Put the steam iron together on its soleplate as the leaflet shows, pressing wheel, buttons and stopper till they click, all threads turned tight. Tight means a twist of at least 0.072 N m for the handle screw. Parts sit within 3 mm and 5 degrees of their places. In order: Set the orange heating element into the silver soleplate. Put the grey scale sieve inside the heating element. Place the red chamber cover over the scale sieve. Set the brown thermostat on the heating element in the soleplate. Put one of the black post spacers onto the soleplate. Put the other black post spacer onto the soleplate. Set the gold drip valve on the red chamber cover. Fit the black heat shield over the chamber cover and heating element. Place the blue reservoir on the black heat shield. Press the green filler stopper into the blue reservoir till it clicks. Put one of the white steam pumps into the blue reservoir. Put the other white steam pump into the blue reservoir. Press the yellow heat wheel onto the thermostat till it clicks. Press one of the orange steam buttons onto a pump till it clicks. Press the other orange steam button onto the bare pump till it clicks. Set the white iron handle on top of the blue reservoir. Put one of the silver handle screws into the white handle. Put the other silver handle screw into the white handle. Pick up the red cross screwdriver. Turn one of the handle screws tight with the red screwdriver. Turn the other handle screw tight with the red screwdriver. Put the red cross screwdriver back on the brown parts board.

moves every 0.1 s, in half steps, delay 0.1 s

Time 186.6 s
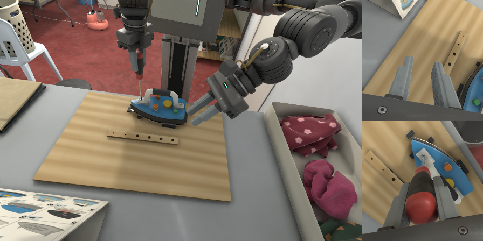C548 R473588385500600500542500591029e420489402 L514584327431571483476500597026e615526371

R502500502498364500500
R502500502498364500500e510484508
R502500504500364500500
R500498502500364500500e508486508
R500498502500364500500
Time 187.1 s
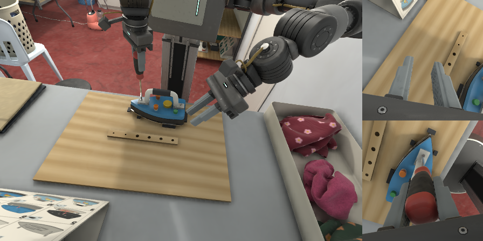C548 R473588385500600500438500578029e422486403 L514584327431571483476500597026e615526371

R500500502500362500500e508486510
R500500504500364500500
R500500504500364500500e508486510
R498498502500364498500
R498498502500362500500
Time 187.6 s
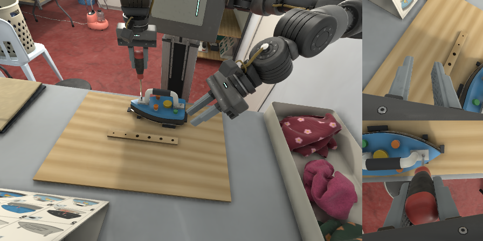C548 R473588386500600500401500490029e424484405 L514584327431571483476500597026e615526371

R498498502500364500500e508488508
R498500502500364500500
R496500500500364500500e508486508
R498500500500364498500
R496498498500364500500e508486510
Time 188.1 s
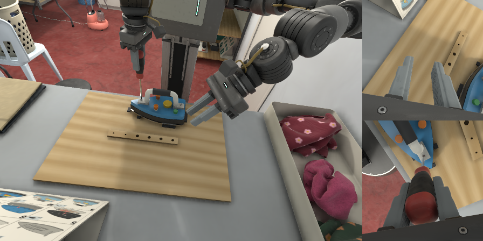C548 R473588386500600500477500403029e426481407 L514584327431571483476500597026e615526371

R498500500500364500500
R498500498500372500500
R500506500500412500500e508498502
R500512500
hold
